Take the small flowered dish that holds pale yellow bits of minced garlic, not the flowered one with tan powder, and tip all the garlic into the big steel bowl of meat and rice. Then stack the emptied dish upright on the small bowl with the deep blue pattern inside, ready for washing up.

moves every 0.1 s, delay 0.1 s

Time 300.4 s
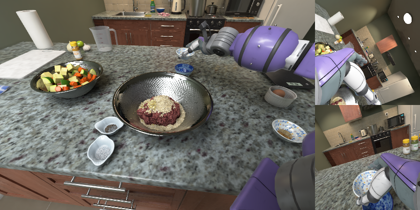C542 R536562407433561542546490588083t516502625i521606624m503594626r486621617e603534305 L445488283584491553552491415096t515512623i521394624m504394625r487393622e400559210

R500499500
R500501499
R501504498499500499500
R501509497
R501516496498500497500
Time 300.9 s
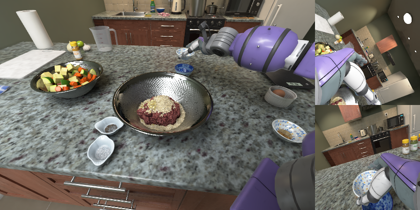C542 R537563407434562542547490588083t516502625i521606624m503594626r486621617e602534305 L445488283584491553552491415096t515512623i521394624m504394625r487393622e400559210

R501522495497500496500
R500522496498500496500
R500518497499500498500
R500516498
R500514499
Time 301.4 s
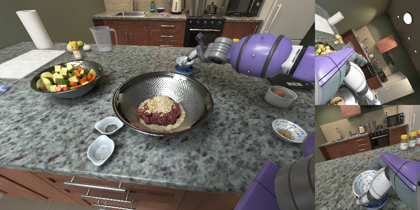C542 R537572405438567540546490588083t516502625i521606624m503594626r486621617e602535305 L445488283584491553552491415096t515512623i521394624m504394625r487393622e400559210

R500511500
R500506501
R500503500
hold
hold
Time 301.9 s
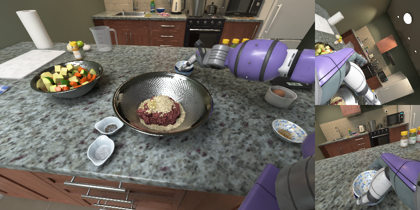C542 R537577405437567540546490588083t516502625i521606624m503594626r486621617e602535306 L445488283584491553552491415096t515512623i521394624m504394625r487393622e400559210

hold
Rt497491499m500509499
Rt499493500
Rt500496500m500510499
Rt501493499m500510499
Rt500492498m501509498
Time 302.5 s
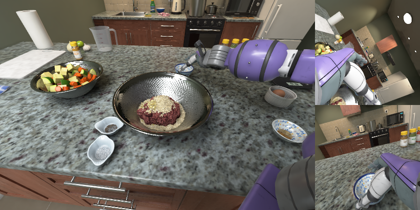C542 R537577405437567540546490588094t514495624i521606624m503603625r486621617e602535306 L445488283584491553552491415096t515512623i521394624m504394625r487393622e400559210

Rt500491498m501507499
Rm501504500
hold
Rm500503500
Rm500502500
Rt501500500
hold
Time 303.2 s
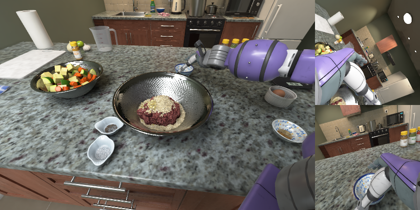C542 R537577405437567540546490588096t515486622i521606624m504615624r486621617e602535306 L445488283584491553552491415096t515512623i521394624m504394625r487393622e400559210

R500499500
R501496500
R502491499
R507483496
R513475493
R522471489
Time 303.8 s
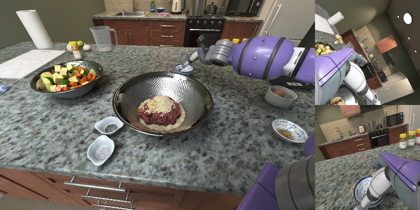C542 R539572404438567540546490588096t515486622i521606624m504615624r486621617e603535304 L445488283584491553552491415096t515512623i521394624m504394625r487393622e400559210

R529469485
R533470482e519507472
R531474483e516507476
R524480487e511505482
R516487492e506504489
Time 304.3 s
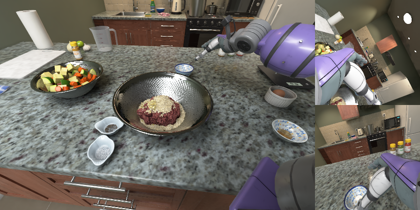C542 R554557396438567540546490588096t515486622i521606624m504615624r486621617e612537292 L445488283584491553552491415096t515512623i521394624m504394625r487393622e399559210

R507494496e503502495
hold
hold
hold
hold
